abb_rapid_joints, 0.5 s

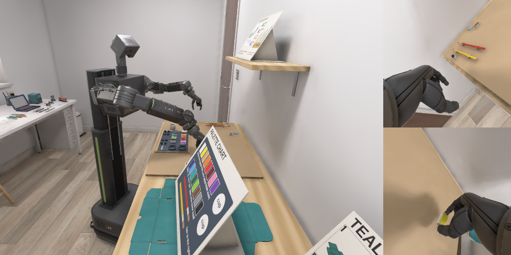R joints 102 32 -123 84 62 -44 50, 654 -186 56, 8 -24 -97, 96 28 1, 14, tips 13 21 105, 13 58 105, 5 37 55, -8 33 50, -18 33 45. L joints -41 68 47 126 60 -71 32, 401 441 99, 0 0 -100, -98 -19 0, 27, tips 13 -12 105, 13 -67 105, 5 -36 62, -8 -34 55, -18 -33 50. Torso joints 692. Base. Camera 921 -1113 563, -32 88 -36, 94 35 3
T_ROB_R: MoveAbsJ [102.4,32.4,-123.1,83.8,61.8,-44.3,49.7], vmax, fine, tool0;
T_ROB_R: g_MoveTo 14.2;
T_ROB_R: Set_thumb [12.8,20.7,104.5];
T_ROB_R: Set_index [13.4,58.3,105.0];
T_ROB_R: Set_middle [5.3,36.8,55.0];
T_ROB_R: Set_ring [-8.1,33.3,50.2];
T_ROB_R: Set_little [-17.6,32.7,45.3];
T_ROB_L: MoveAbsJ [-40.6,67.9,47.0,126.4,59.6,-71.1,31.9], vmax, fine, tool0;
T_ROB_L: g_MoveTo 27.0;
T_ROB_L: Set_thumb [12.8,-12.0,104.9];
T_ROB_L: Set_index [12.8,-66.8,105.4];
T_ROB_L: Set_middle [5.3,-36.4,62.1];
T_ROB_L: Set_ring [-8.2,-33.7,55.4];
T_ROB_L: Set_little [-17.6,-33.0,49.7];
Set_torso [691.7];
Set_base [0.0,0.0,0.0];

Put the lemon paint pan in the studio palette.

T_ROB_R: MoveAbsJ [104.2,21.8,-119.1,105.5,53.0,-63.1,75.8], vmax, fine, tool0;
T_ROB_R: g_MoveTo 0.3;
T_ROB_R: Set_thumb [13.8,33.8,101.4];
T_ROB_R: Set_index [14.8,45.7,101.8];
T_ROB_R: Set_middle [5.3,37.8,52.7];
T_ROB_R: Set_ring [-8.1,34.3,47.9];
T_ROB_R: Set_little [-17.6,33.7,44.0];
T_ROB_L: g_MoveTo 26.5;
T_ROB_L: Set_thumb [12.8,-11.4,104.9];
T_ROB_L: Set_index [13.3,-66.2,105.6];
T_ROB_L: Set_middle [5.3,-36.5,61.5];
T_ROB_L: Set_ring [-8.3,-33.6,55.0];
T_ROB_L: Set_little [-17.4,-33.0,49.8];
Set_base [-0.1,-0.1,0.0];
